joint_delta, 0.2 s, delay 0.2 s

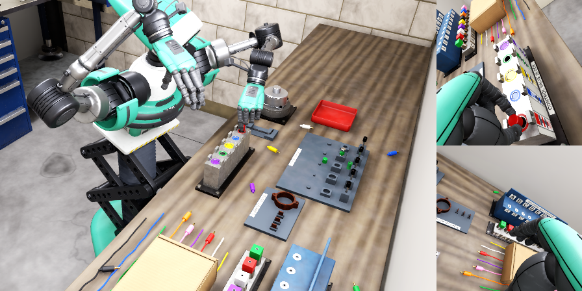R joints 153 59 -80 99 -81 109 -138, 430 -253 1238, 0 0 -100, 100 0 0, 96, tips 15 -12 123, 21 106 124, 4 106 125, -13 107 122, -28 104 102. L joints 132 58 -95 124 113 -60 -1, 416 62 998, 0 0 -100, -37 93 0, 5, tips 15 -32 124, 16 -59 126, 7 -45 63, -10 -43 56, -22 -41 51. Torso joints 154. Base. Camera 1051 -952 1744, -48 67 -57, 78 62 7

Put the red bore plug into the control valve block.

Rt500500500 L496501498503496504501495t502486496i503513495m500500500r500500500l501500500 B500500500
